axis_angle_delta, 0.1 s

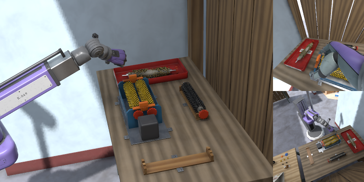R 726 -9 242, 22 62 -75, 93 -38 -4, 43, tips 15 5 122, 16 90 122, 6 36 87, -8 32 78, -18 32 70. Base. Camera -60 -1506 1042, 44 75 -50, 83 -55 -8

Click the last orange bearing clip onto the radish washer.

done
